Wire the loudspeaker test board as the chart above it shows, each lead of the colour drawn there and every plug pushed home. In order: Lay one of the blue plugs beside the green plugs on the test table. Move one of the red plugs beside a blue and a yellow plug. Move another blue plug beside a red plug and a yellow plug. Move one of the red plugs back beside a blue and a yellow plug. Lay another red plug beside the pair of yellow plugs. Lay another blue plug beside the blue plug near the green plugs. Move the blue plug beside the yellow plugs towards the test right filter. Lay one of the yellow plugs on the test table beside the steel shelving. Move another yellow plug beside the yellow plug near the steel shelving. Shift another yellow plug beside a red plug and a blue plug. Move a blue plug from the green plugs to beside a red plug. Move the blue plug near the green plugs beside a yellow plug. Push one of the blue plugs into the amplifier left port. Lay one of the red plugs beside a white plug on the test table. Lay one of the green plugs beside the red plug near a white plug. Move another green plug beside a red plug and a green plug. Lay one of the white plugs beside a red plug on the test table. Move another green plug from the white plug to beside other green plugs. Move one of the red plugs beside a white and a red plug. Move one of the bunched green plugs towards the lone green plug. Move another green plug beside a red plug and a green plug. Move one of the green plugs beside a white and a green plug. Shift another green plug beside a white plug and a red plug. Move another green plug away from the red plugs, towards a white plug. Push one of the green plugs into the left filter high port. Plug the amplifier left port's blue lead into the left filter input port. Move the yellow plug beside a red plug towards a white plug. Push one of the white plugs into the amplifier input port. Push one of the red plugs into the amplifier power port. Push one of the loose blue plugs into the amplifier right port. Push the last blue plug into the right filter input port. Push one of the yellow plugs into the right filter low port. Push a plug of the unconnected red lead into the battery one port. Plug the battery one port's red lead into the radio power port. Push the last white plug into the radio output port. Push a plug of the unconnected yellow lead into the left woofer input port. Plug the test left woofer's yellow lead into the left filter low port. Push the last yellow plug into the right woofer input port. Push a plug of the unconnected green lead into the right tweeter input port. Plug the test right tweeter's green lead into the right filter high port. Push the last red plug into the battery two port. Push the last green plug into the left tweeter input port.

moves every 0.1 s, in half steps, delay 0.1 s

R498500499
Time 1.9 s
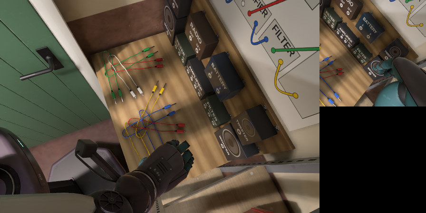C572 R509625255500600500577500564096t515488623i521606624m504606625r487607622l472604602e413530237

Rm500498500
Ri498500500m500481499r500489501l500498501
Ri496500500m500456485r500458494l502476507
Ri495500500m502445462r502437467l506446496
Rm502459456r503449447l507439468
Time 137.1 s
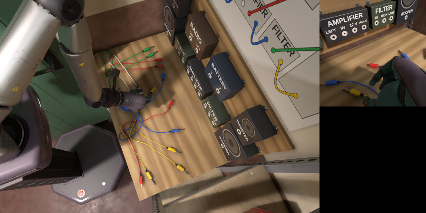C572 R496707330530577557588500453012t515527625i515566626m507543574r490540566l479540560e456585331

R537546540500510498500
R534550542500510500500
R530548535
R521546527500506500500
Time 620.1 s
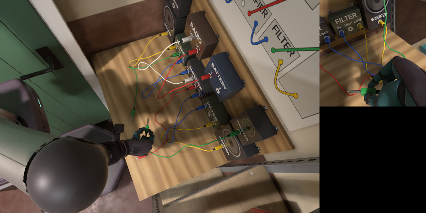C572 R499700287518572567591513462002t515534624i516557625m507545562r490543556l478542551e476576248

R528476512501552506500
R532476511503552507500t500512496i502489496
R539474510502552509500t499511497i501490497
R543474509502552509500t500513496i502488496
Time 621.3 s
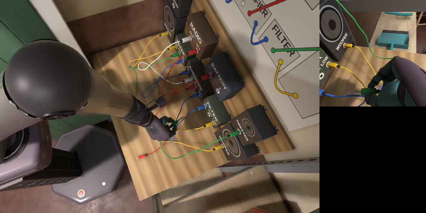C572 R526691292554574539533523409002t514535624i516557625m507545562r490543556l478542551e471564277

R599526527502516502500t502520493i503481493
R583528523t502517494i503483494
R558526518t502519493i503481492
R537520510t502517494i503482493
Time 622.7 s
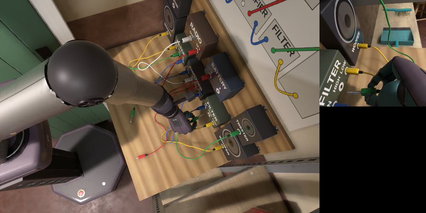C572 R545697298557575534524525406002t514534624i516558626m507545562r490543556l478542551e477574285

R500498498500504502500
R504498499498510502500
R508498502497518504500
R511498504497524505500
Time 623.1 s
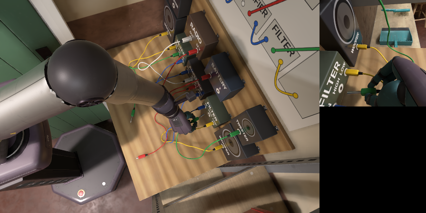C572 R546697297557575532522524405002t514534624i516558626m507545562r490543556l478542551e477574285

R515496507497524505500
R517496508499522504500
R517496508
R517498506500508502500
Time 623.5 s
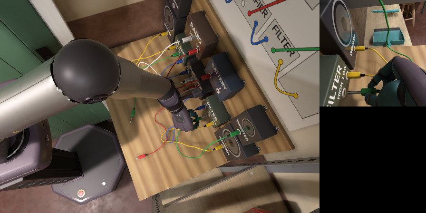C572 R549697298559577524509523403002t514534624i516558626m507545562r490543556l478542551e478576287

R515498505t502510497
R513498505
hold
hold
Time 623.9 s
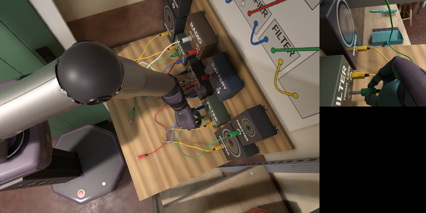C572 R551697299559578523507523403002t514534624i516558626m507545562r490543556l478542551e479578287

hold
hold
R500500498500494498500t503513496i502488495
R502500498501488496500t503517494i502483493m500500501
R507500497501478494500t503518494
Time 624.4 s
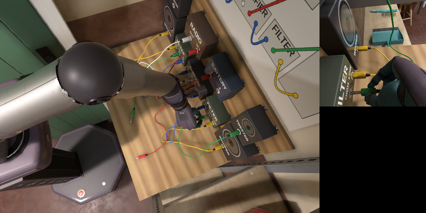C572 R551697299559578523507523403002t514534624i516558626m507545562r490543556l478542551e479578287

R509498498502472492500i503483493
R510498500502472492500
R511496506503476495500t504520492i504481492
R516496511503484496500t504523490i504478490
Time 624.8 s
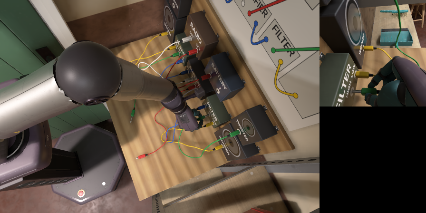C572 R552697299558576531520523405001t514535624i516557625m507545563r490543556l478542551e478577286

R517496516t505527489i503475488m500500499
R519494518t507528487i502471485
R520494522t509532485i504468483
R520496521500498500500t510535482i506465480
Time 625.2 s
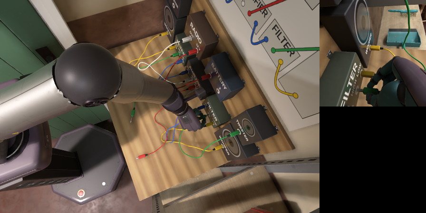C572 R555697301557575535527524407000t512536624i517557625m507545563r490543556l478542551e478577286

R522494521
R524496521
R524496521
hold
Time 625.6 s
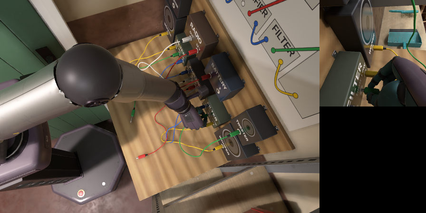C572 R557696302556575535526523406000t511537623i516558626m507545562r490543556l478542551e479578286

hold
hold
hold
R503498505
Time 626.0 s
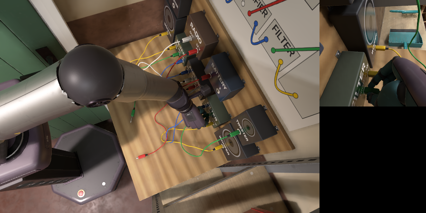C572 R558696302556575534526523406000t511537623i516558626m507545562r490543556l478542551e479579287

R499500496t509526489i505472487
Rt503509497i501490497
Rt500499500i500501500
Rt499497500i499503500
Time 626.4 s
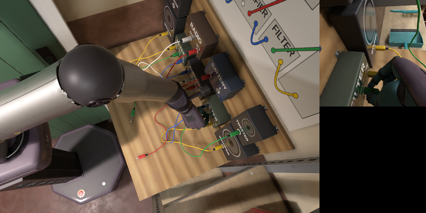C572 R558697302556575535527523407000t511536623i516558626m507545562r490543556l478542551e479579286

R498498500t500496500i499505500
Rt502493500i499506499m500499505r500498504l501498504
Rt504495501m500499504r500499504l500499503
Ri500503500m499499508r500498507l501498506
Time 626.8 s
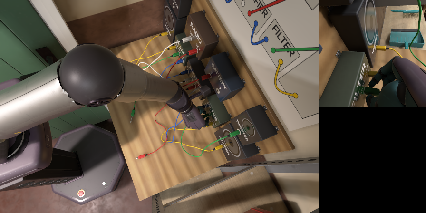C572 R558697302556575536527524407007t511532623i515563626m507545563r490542557l478541551e479578286

Rm499500505r500500504l500499503
R495494493t501500500r500500503l500500503
R490488490t501500500i499503500m500500502r500500502l500500502
R477478485m500500502r500500502
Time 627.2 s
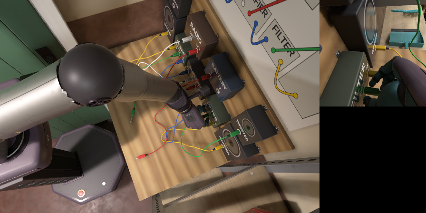C572 R558696302556575535527524407010t514529624i516564625m506544570r490541563l478540557e479578286

R461468480498500500500m500500502
R436462474494500499500i500501500m500500502r500500502l501500501
R413460468488500500500i500499500m500500502r500499501
R390466461484502501500r500499501
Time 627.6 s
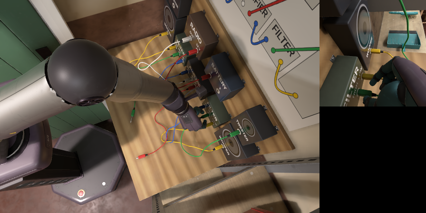C572 R553692299557575535527523406011t515529624i515566625m506544573r490541565l478540558e476573285

R376472456479506502500l500499501
R370482449479514502500i500499500
R367488442479520502500
R371496434479528502500
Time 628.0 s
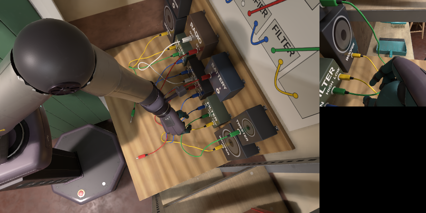C572 R535688293557578526525514404011t515529624i515566625m506544574r490540566l479539560e470564287

R377502432481534502500
R389508434483540503500
R402510439487544503500
R419514447491548502500
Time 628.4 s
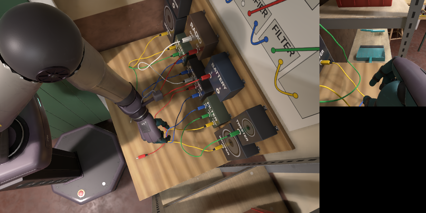C572 R516688282559580509509504401011t515529624i515565625m506544574r490540566l478539560e467562290

R436516454496550501500
R447518458498552502500
R455518462498552502500
R457520462500552502500
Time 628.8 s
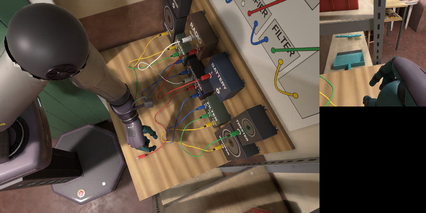C572 R505690274558581491483500401011t515529624i515565625m506544574r490540566l478539560e469564291

R459520463500552500500
R459518463500552500500
R462518466500552500500
R465518470500552500500
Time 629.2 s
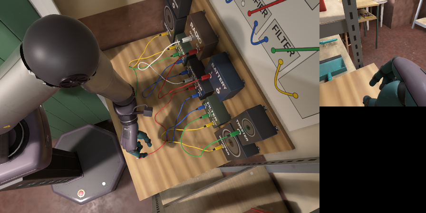C572 R498693268553581475457500410011t515529624i515565625m506544574r490540566l478539560e472568290

R472520476500552500500
R479520483500552500500
R488518489500552500500
R493518494502552500500
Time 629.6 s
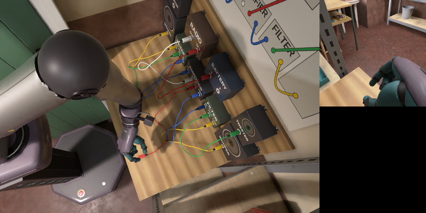C572 R493696263544581461434500425011t515529624i515565625m506544574r490540566l478539560e475572286

R496518497502552500500
R496518497500552500500
R496518499500552500500
R496518499500552500500
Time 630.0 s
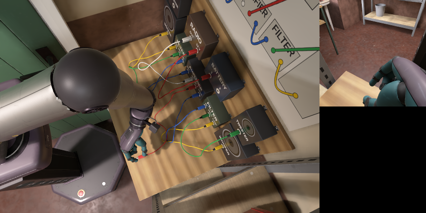C572 R492699262531581450415500447011t515529624i515565625m506544574r490540566l478539560e479577282

R498518500500552500500
R502518502500552500500
R507520507502552500500
R512520513502550500500
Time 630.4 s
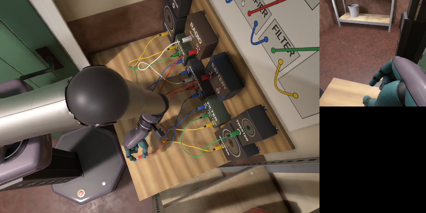C572 R491702262516581443404500473011t515529624i515565625m506544574r490540566l478539560e482582278

R515518517502550500500
R520518522500550500500e518552461
R519518526500550500500e518556451
R519518524500548500500e516558444
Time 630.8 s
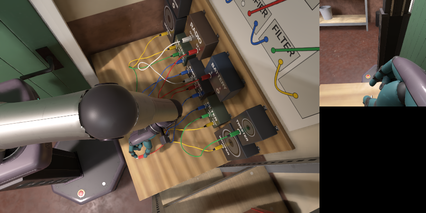C572 R493705265500581441400500500011t515529624i515565625m506544574r490540566l478539560e485589273

R518514522500542500500e512554443
R513512515500534500500e508544453
R510508510500524500500e504534460
hold
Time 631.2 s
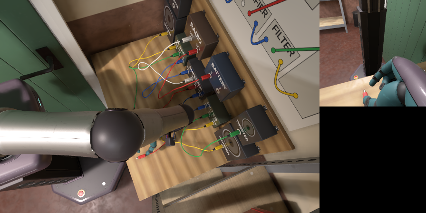C572 R496707268486581443403499523011t515529624i515565625m506544574r490540566l478539560e487598265

R502502502
hold
hold
hold
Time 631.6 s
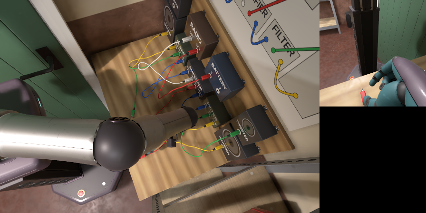C572 R496708269482581444404499529011t515529624i515565625m506544574r490540566l478539560e488600262

R498504498500506500500t500498500i500501500
R498510498498514500500t500497500i500503500e502520482
R499520494496526501500t500497500e501540464
R500528490494534501500t500497500i499503500e502556451
R499538487491540502500e499570445
